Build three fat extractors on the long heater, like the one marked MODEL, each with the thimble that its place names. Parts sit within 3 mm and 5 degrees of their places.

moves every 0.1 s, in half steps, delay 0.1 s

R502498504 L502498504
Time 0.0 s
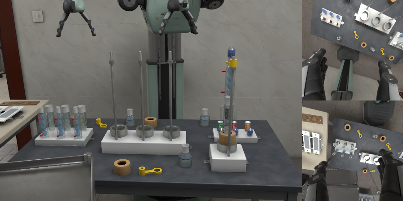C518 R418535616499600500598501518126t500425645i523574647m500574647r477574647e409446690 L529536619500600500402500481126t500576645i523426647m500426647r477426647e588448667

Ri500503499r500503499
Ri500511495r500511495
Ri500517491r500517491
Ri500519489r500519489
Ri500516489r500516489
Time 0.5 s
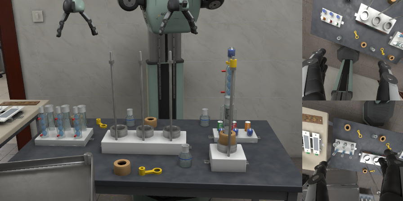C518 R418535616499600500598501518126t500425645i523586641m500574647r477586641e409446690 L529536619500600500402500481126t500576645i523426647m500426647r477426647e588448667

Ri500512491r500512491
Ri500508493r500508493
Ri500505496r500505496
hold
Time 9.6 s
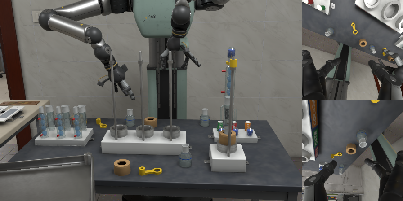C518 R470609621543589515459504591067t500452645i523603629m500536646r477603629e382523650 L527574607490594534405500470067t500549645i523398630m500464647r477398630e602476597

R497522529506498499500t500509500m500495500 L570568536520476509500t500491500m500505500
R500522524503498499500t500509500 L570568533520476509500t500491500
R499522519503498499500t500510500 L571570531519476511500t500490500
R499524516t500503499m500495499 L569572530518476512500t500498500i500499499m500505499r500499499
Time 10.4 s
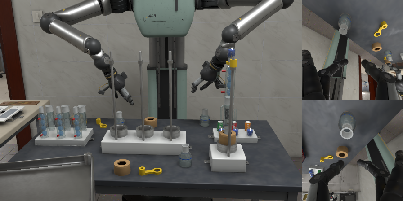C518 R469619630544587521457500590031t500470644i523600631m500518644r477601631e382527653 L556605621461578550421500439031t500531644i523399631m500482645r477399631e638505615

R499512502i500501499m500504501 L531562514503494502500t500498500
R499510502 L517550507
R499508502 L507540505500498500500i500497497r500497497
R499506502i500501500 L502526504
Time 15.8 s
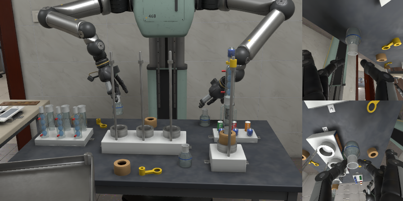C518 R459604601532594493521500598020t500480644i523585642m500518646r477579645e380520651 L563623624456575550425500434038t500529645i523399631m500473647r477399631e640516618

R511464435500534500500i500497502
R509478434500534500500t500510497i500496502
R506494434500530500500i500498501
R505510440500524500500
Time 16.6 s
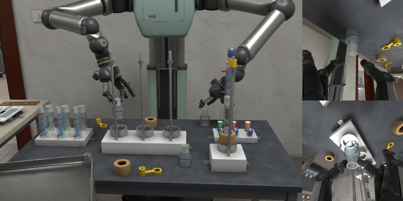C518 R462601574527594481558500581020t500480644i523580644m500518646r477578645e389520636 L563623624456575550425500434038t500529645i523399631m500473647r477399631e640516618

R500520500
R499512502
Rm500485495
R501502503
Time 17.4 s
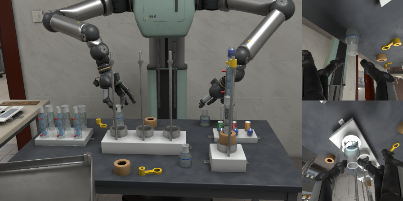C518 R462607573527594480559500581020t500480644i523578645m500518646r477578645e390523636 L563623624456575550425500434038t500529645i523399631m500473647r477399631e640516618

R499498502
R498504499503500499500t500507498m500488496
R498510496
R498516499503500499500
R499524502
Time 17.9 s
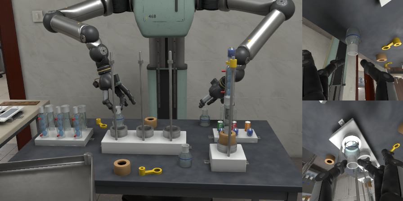C518 R462608572527595482559499581021t500480645i523578645m500518646r477578645e391523635 L563623624456575550425500434038t500529645i523399631m500473647r477399631e640516618

R501534503
R501538503t500506498m500491497
R501528503t500502499m500497499
R499512502t500499500m500501500
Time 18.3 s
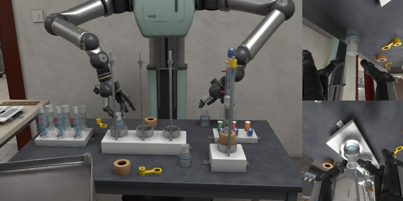C518 R462616572527595483559498581021t500480645i523578645m500518646r477578645e392527635 L563623624456575550425500434038t500529645i523399631m500473647r477399631e640516618

R499502502
Rt500499500
Rt500499500m500501500
Rt500496500m500503500
Rt500492500i500508496m500507500r500508496
Rt500493500i500514492r500515491
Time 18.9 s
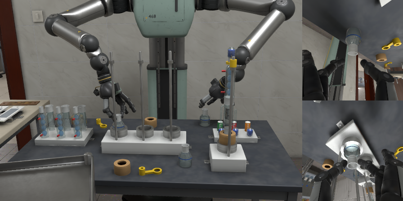C518 R462617572527595482559498581026t500477645i523578645m500521646r477578645e392528635 L563623624456575550425500434038t500529645i523399631m500473647r477399631e640516618

Rt500496500i500517489r500516490
Ri500513491r500515490
Ri500511492r500511492
Ri500507494
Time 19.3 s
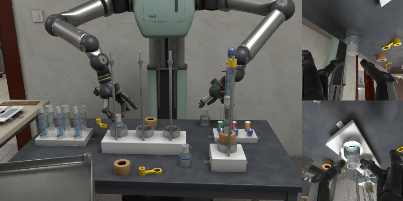C518 R462617572527595482559498581038t500471645i523594636m500527647r477595635e392528635 L563623624456575550425500434038t500529645i523399631m500473647r477399631e640516618

R499488502i500505496r500504497
R499474502
R501460506e495476497
R500452514t500498500m500502500
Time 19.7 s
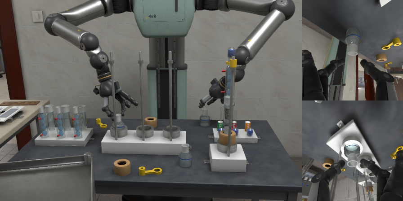C518 R462614572527595482559498581038t500471645i523602629m500527647r477603629e392526635 L563623624456575550425500434038t500529645i523399631m500473647r477399631e640516618

R501458534t500495500m500505500
R504472558500498500500t500491500m500509500
R504492583500490500500t500489500m500511500
R506508601500482500500t500488500m500511500
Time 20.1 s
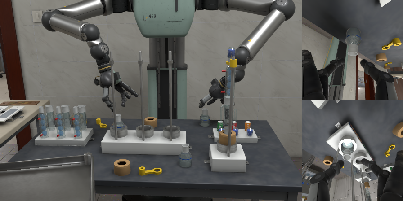C518 R462606579527595482558499581046t500468645i523602629m500531647r477603629e388522638 L563623624456574551425500434038t500529645i523399631m500473647r477399631e640516618

R509518608500476500500t500489500m500510500
R512524607500472500500
R519530603500470500500
R532536599498470499500
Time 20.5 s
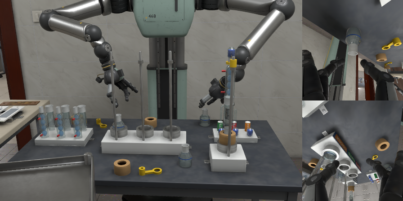C518 R464610601529595487544499590070t500455645i523602629m500543647r477603629e383523648 L563623624456575550425500434038t500529645i523399631m500473647r477399631e640516618

R550538587498470499500e508526498
R565542576500472500500e525536474
R580542552500472500500e540548452
R587544535498474499500e556556443
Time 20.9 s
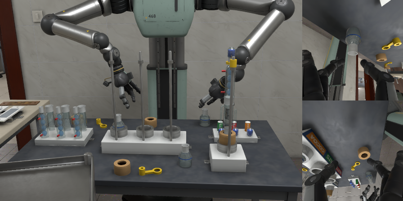C518 R474618620532595493523500597073t500454645i523602629m500545647r477603629e384529649 L563623624457575550425500434038t500529645i523399631m500473647r477399631e640516618

R582544525498482499500
R569542520500490500500
R544540513
R523540509
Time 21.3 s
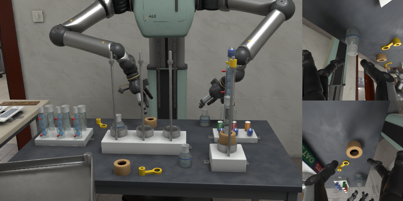C518 R492628626533594497509500600073t500454645i523602629m500545647r477603629e396541639 L563623624456575550425500434038t500529645i523399631m500473647r477399631e640516618

R509528504
R501518503
R499508502
hold
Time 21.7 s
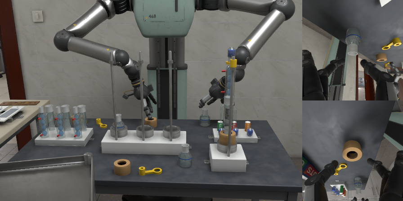C518 R495635627533595497508500600073t500454645i523602629m500545647r477603629e399546638 L563623624456575550425500434038t500529645i523399631m500473647r477399631e640516618

R499500502
hold
hold
R499514502
R501528503t500502500m500498500
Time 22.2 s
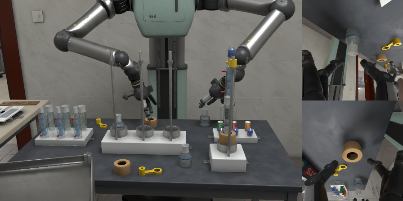C518 R495635627533594497509500600073t500454645i523602629m500545647r477603629e399546639 L563623624456575550425500434038t500529645i523399631m500473647r477399631e640516618

R501532503t500505500m500495500
R500530500t500509500m500491500
R500522500t500505500m500495500
R499510502t500505500m500495500
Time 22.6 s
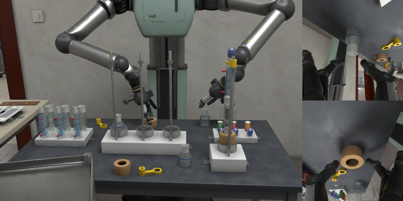C518 R495642627533595498508500600065t500458645i523602629m500540647r477603629e401549640 L563623624456575550425500434038t500529645i523399631m500473647r477399631e640516618

Rt500501500m500499500
R499496502t500507499i500498501m500488498r500499501
R499488502t500501500i500500499m500499500r500500499
R497478501t500503500i500501499m500497500
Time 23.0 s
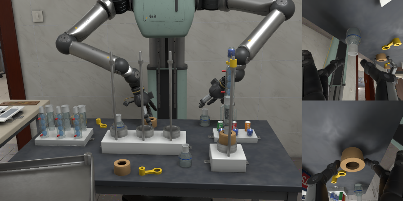C518 R495643627533595497508500600056t500461645i523602630m500535646r477603629e401549640 L563623624456575550425500434038t500529645i523399631m500473647r477399631e640516618

R493460493500502500500t500511498i500499502m500484497r500498502
R485446483500506500500t500519496i500497503m500472492r500496503
R473434469500514500500t500519496i500494505m500472492r500494504
R460428456500524500500t500517497i500494505m500476494r500493505
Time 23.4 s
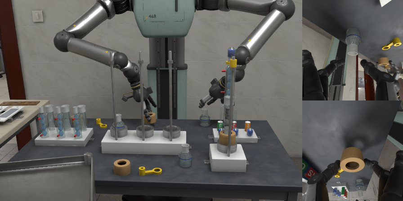C518 R493635625533594497511500599053t500463645i523601631m500534646r477599633e398546639 L563623624456575550425500434038t500529645i523399631m500473647r477399631e640516618

R456430448500530500500t500514498i500494505m500481496r500493505e470446499
R455434442500534500500t500511498i500494505m500484497r500493504
R455438435500536500500t500509499i500493505m500486498r500493504
R456444433500536500500t500508499i500494504m500488498r500493504
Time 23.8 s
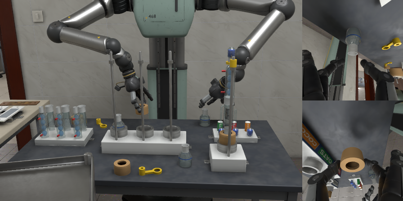C518 R484620614531594489532500595053t500463645i523594636m500534646r477590639e392535640 L563623624456575550425500434038t500529645i523399631m500473647r477399631e640516618

R456448429500536500500t500507499m500489498r500493504
R457452425500536500500i500496502r500493504
R460458424500536500500i500496502
R462462428500534500500i500496502m500489498
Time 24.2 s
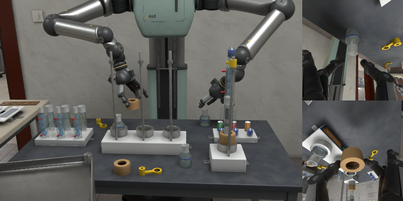C518 R475609597527594481557500582054t500463645i523587641m500534647r477581644e389527640 L563623624456575550425500434038t500529645i523399631m500473647r477399631e640516618

R464464432500530500500i500496502
R468468437500526500500i500496502r500499500
R472476445499518502500
R476486454499510502500i500497501e508486484
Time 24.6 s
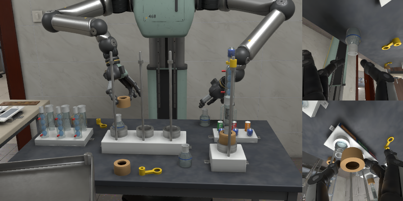C518 R467601582523594475574500567054t500463645i523582643m500534647r477578645e389523638 L563623624456575550425500434038t500529645i523399631m500473647r477399631e640516618

R482500463499506502500
R486516474i500497501
R493534488500502500500
R497544498
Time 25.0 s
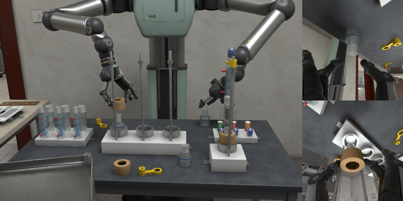C518 R462601573520594474578501563054t500463645i523579644m500534647r477578645e390522635 L563623624456575550425500434038t500529645i523399631m500473647r477399631e640516618

R501542503
R501532503
R501522503
R499510502
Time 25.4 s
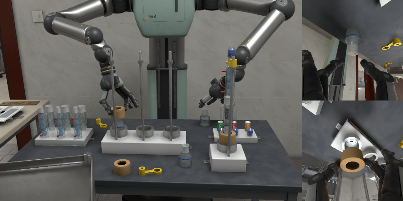C518 R462610573520595474578500562054t500463645i523578645m500534647r477578645e391526636 L563623624456575550425500434038t500529645i523399631m500473647r477399631e640516618

R501504503
R501502503
hold
hold
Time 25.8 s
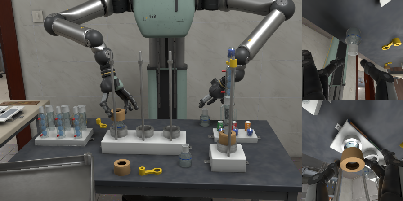C518 R462612573520594474578501562054t500463645i523578645m500534647r477578645e391527636 L563623624456575550425500434038t500529645i523399631m500473647r477399631e640516618

hold
R500504500 L501512503
R499510497502500501500 L502526504t500499500i500498498m500502500r500498498
R501518498 L502534504t500495500m500505500
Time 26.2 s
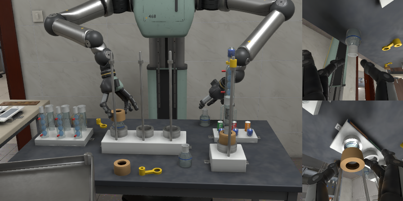C518 R462613572520595474578501562054t500463645i523578645m500534647r477578645e391527636 L563625625457575551424500434038t500529645i523399631m500473647r477399631e640516618

R500524500502500501500 L502532501
R499532502 L501520503t500495500m500505500
R499536502t500505500m500491499 L501510503t500495500m500505500
R501526503t500502500m500497500 Lt500496500m500504500
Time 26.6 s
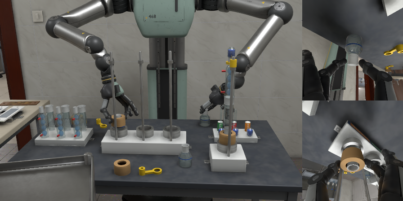C518 R462620572519595476578500562054t500463645i523578645m500534647r477578645e393530635 L563631625457574551424501434028t500524645i523400632m500478647r477400631e638520617

R499512502t500499500m500501500 L499500502t500498500m500504499
Lt500491497i500500499m500514495r500500499
Rt500499500m500501500 Lt500485494i500503502m500524489r500503502
R501500503t500499500 Lt500483493i500505504m500525489r500506504
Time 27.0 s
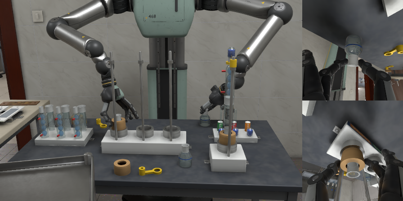C518 R462622572519595475578500563057t500462645i523578645m500536647r477578645e394531635 L563631625457575551425500434021t500522645i523402633m500482646r477402633e637520616

Rt500497500m500503500 Li500505504m500523490r500505504
Rt500492500i500508496m500507500r500508496 Lt500484494i500504503m500522491r500503502
Rt500492500i500516491m500508500r500516491 Lr500501501
Rt500494500i500516490r500516490 Li500502501r500501501
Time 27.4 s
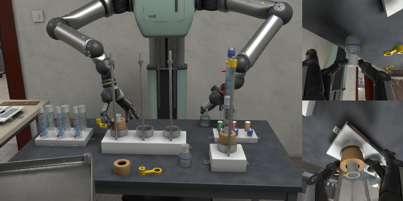C518 R462622572519595475578500563065t500458645i523582643m500541647r477582643e394532635 L563631625457575551425500434020t500521644i523409639m500483646r477410639e637520616

R499496502i500515490r500515490 L502496501i500502501r500502501
R499486502r500510493 L502488501t500485495m500522491r500501501
R499474502i500507495r500507495 L497478501i500504502
R498456503i500503497 L490464493500498500500t500486495i500504503m500521491
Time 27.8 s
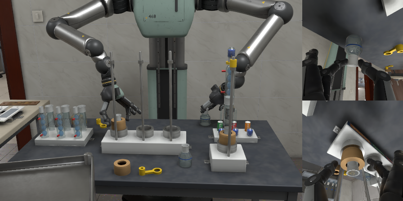C518 R462621572519595475578500563074t500453645i523600632m500545647r477600631e394531635 L564630625456575550425500434020t500521644i523411640m500483646r477413642e638520617

R488442507500496500500t500501500i500502498m500498500r500502498 L484452482500494500500i500505503m500521492r500498499
R465440515500490500500t500505500m500495500e472460520 L470448465500486500500t500487495i500503501m500520492e502476497
R441446523500482500500t500508500m500491500 L461450451500476500500i500499499m500519492e503480499
R429458526500472500500t500511500m500489500 L454456447500470500500t500488496i500501500m500519493e503488502
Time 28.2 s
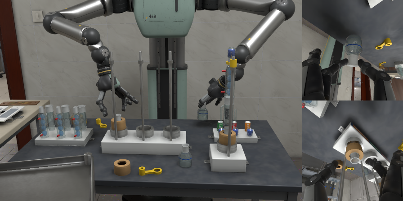C518 R457609574520595476575501566069t500455645i523600632m500542647r477601631e390525638 L559620618453575547430500429020t500521644i523417643m500483646r477412641e639516617

R424468530500466500500t500511500m500495500 L454460447500466500500i500503501m500518493
R424472530498464499500t500505500m500495500r500502498 L457464446502464501500
R425476531499464497500t500505500m500496500 L458468447502464501500i500504502
R425480536500462500500t500506499i500502498m500488498r500501499 L455470445499462502500i500503501m500517493
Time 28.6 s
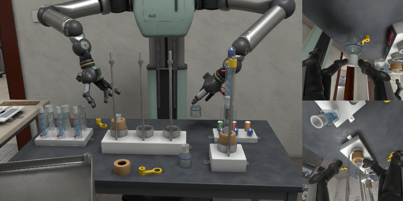C518 R441602580527595482556500583051t500465645i523600632m500534647r477601631e381518650 L549612606442575534451501413020t500521644i523419644m500483646r477411640e641514619

R425484539500462500500t500502500i500503497m500499500r500502498 L455470445499462502500t500489496i500503501
R424484540500462500500i500504496m500501500r500503497 L455472442500462500500
R426486541500464500500i500504496 L455474442500464500500
R427490542500464500500 L456476441499464502500
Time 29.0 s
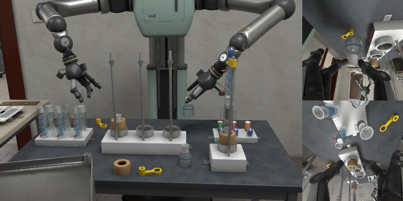C518 R425599588531595490530500595045t500468645i523599632m500530646r477600631e376513661 L539606593435575516477501403020t500521644i523423645m500483646r477411640e641515619

R431492545501464498500 L456480443500464500500e484500482
R432496543500464500500 L460482446498466499500
R433502541500468500500 L461482447497470501500
R440514539500474500500 L462486450499474502500
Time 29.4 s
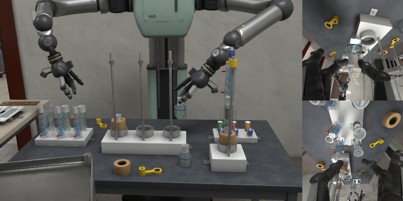C518 R409598598533594499504500600045t500467645i523599632m500531646r477600631e373510668 L529602579434575499502500400020t500521644i523423645m500483646r477411640e637515615

R451526532500482500500 L464492454500480500500
R471536521 L468498459500488500500
R488538511 L476506464500492500500
R497526505 L487518479
